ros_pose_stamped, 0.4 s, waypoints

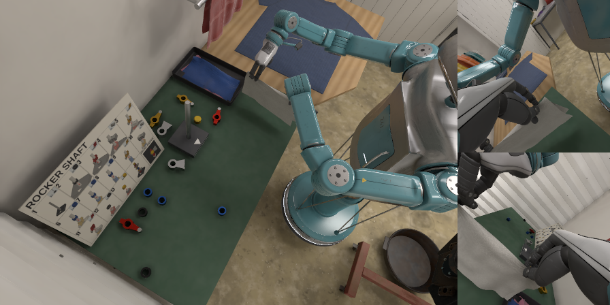R 609 -158 187, 18 24 -95, 39 87 30, 0, tips 15 31 124, 21 45 124, 4 45 125. L 450 -82 184, 5 -4 -100, 41 91 -2, 0, tips 17 -53 119, 20 -66 124, 5 -37 120. Base. Camera 674 584 1012, -2 -44 -90, -98 -18 11
right_pose: {position: {x: 0.6090, y: -0.1578, z: 0.1872}, orientation: {x: 0.211, y: 0.966, z: 0.140, w: 0.061}}
right_gripper: {position: 0.0000}
right_thumb: {thumb_x: 0.0151, thumb_y: 0.0311, thumb_z: 0.1236}
right_index: {index_x: 0.0208, index_y: 0.0449, index_z: 0.1238}
right_middle: {middle_x: 0.0042, middle_y: 0.0449, middle_z: 0.1248}
left_pose: {position: {x: 0.4504, y: -0.0822, z: 0.1843}, orientation: {x: 0.209, y: 0.977, z: -0.015, w: 0.030}}
left_gripper: {position: 0.0000}
left_thumb: {thumb_x: 0.0169, thumb_y: -0.0528, thumb_z: 0.1191}
left_index: {index_x: 0.0202, index_y: -0.0661, index_z: 0.1240}
left_middle: {middle_x: 0.0052, middle_y: -0.0371, middle_z: 0.1199}
base: {forward: 0.0000, left: 0.0000, turn_left: 0.000}

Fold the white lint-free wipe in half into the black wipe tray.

right_pose: {position: {x: 0.6150, y: -0.1422, z: 0.1888}, orientation: {x: 0.194, y: 0.947, z: 0.234, w: 0.105}}
right_thumb: {thumb_x: 0.0183, thumb_y: 0.0626, thumb_z: 0.1104}
right_index: {index_x: 0.0181, index_y: 0.0270, index_z: 0.1134}
right_middle: {middle_x: 0.0052, middle_y: 0.0358, middle_z: 0.1192}
left_pose: {position: {x: 0.4531, y: -0.0735, z: 0.1832}, orientation: {x: 0.176, y: 0.980, z: -0.071, w: 0.054}}
left_thumb: {thumb_x: 0.0190, thumb_y: -0.0676, thumb_z: 0.1108}
left_index: {index_x: 0.0200, index_y: -0.0508, index_z: 0.1190}
left_middle: {middle_x: 0.0054, middle_y: -0.0363, middle_z: 0.1194}
base: {forward: 0.0001, left: 0.0001, turn_left: 0.000}
